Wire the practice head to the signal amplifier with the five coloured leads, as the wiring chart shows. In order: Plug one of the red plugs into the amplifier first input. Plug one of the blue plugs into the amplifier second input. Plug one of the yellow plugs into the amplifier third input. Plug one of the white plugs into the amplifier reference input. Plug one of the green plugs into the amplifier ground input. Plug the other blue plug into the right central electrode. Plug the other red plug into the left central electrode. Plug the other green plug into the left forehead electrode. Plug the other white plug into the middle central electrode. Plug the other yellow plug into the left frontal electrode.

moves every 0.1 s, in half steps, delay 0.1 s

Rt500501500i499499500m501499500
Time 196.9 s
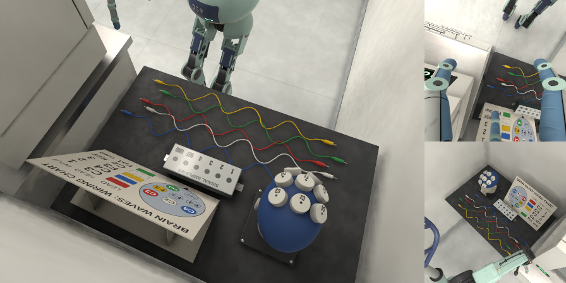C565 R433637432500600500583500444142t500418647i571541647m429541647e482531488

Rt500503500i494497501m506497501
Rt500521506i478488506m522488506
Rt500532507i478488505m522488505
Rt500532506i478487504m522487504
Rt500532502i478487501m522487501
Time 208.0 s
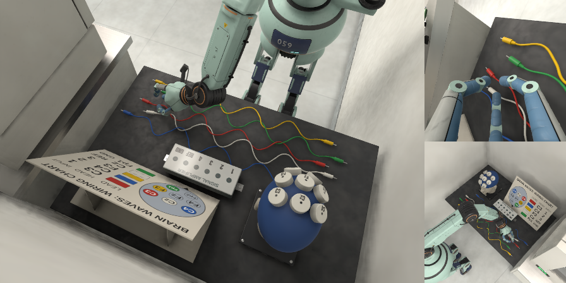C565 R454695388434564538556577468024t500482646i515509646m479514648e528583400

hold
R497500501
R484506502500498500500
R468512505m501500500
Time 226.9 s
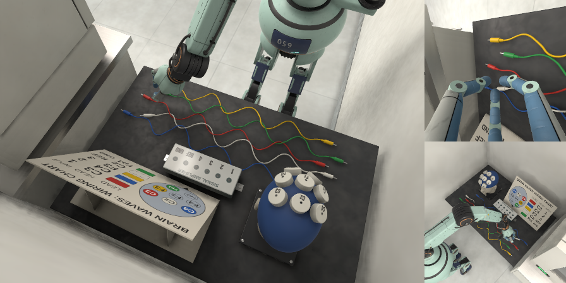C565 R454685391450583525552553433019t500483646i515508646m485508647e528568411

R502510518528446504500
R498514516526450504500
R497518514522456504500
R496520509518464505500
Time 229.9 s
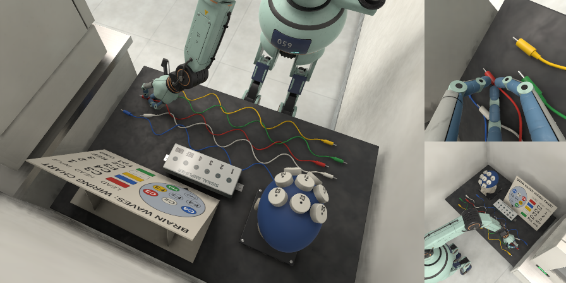C565 R443704395436574518571567479008t500483646i509503645m492503645e519583409

hold
hold
Ri486495491m514494491
Ri485495491m515494491
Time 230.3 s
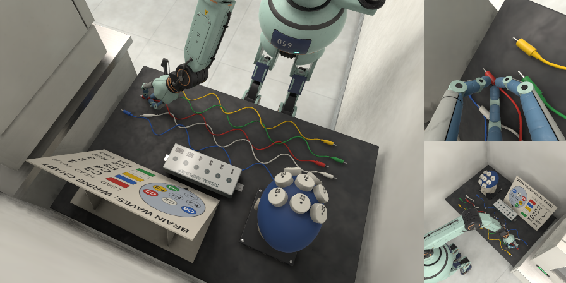C565 R443704395436574518571567479008t500483646i509503645m492503645e519583409

hold
Ri486498493m513497493
Rm513498493
hold
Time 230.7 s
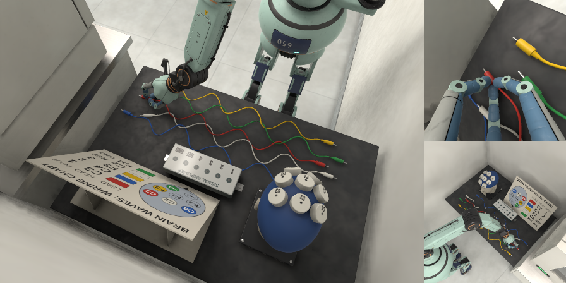C565 R443704395436574518571567479006t500483646i508500644m493500644e519583409

hold
hold
hold
R501480498
R505456493
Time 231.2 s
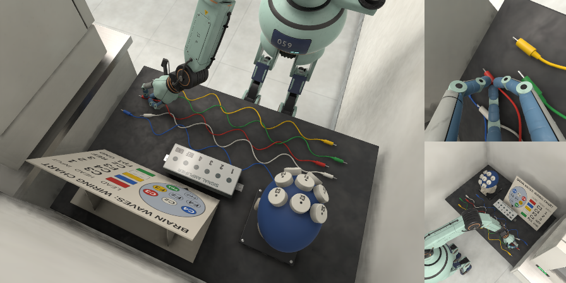C565 R443704395436574518572567479006t500483646i508500644m493500644e519583409

R516442480503506499500
R530438462503516497500
R544436440504524495500
R558436426504532489500
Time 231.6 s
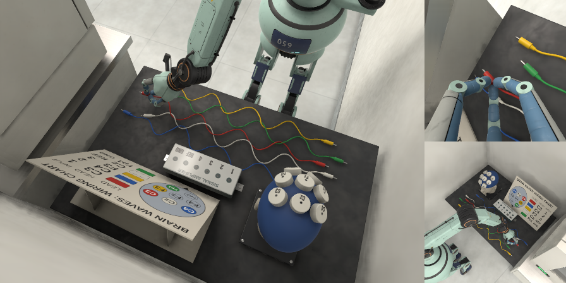C565 R447691389438575523570566475006t500483646i508500644m493500644e524575409

R566440416503538480500
R570446411499540470500
R571450409493540457500
R570454411487536450500
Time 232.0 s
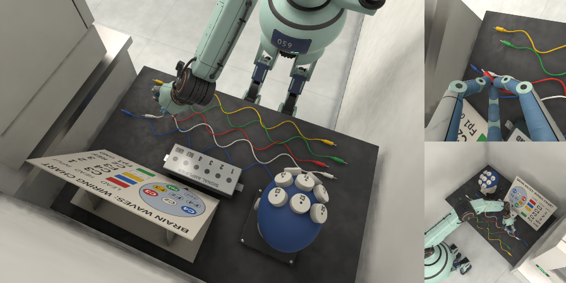C565 R462679372460583538571554456006t500482646i508500644m493500644e532575402

R566464416480530445500
R563470419473524442500
R558478426464518443500
R557484430459512446500
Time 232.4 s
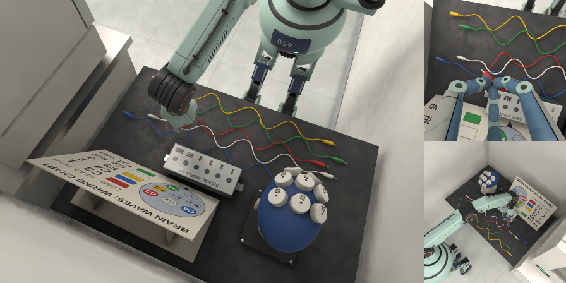C565 R476672355498595530574522437006t500482646i508500644m493500644e529583399

R555488433453508450500
R556492432448506452500
R559498430445504458500
R559502430444502461500
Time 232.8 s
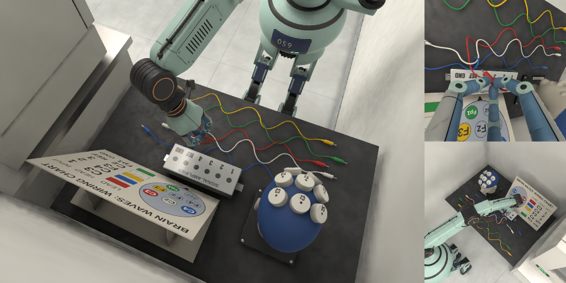C565 R491669337537593493568467434006t500482646i508500644m493500644e525585402

R562506427442500467500
R559514429444502472500
R553524435453502478500
R543532448465502485500
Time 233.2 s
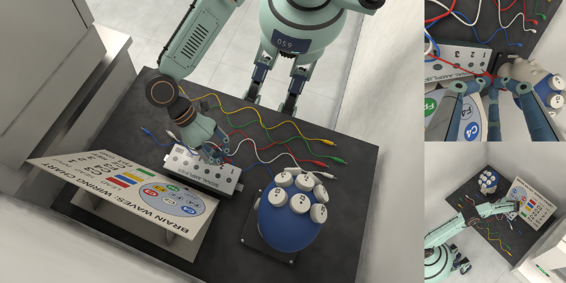C565 R504670321556572459557431455006t500482646i508500644m493500644e524586402

R527538468479502492500
R514538486
R503524497496500499500
R500508500
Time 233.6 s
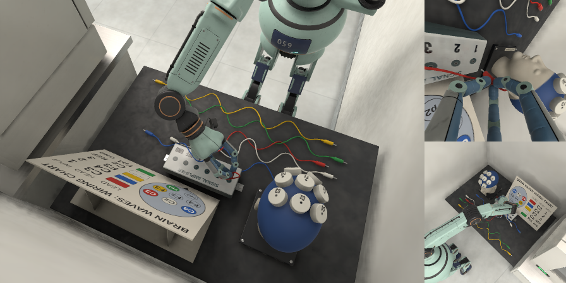C565 R510677315559564450553423464006t500482646i508500644m493500644e523592400

hold
hold
R498506499
R497512501503500499500
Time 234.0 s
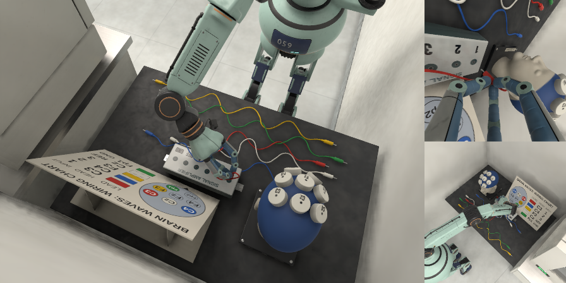C565 R509678315559563450553423464006t500482646i508500644m493500644e523593400

R497514501503500497500
R496512500503500497500
R496512500
R497512501501500498500
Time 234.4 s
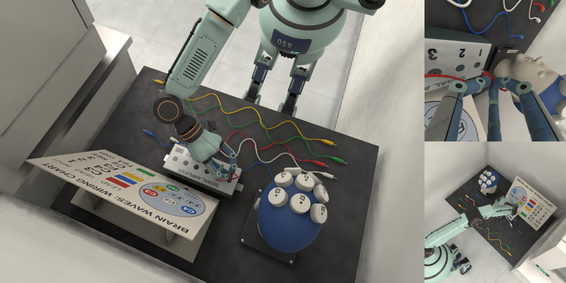C565 R509680315560564451551423463006t500482646i508500644m493500644e522596399

R498512499501500498500
R500512500
R500510500
R500508500
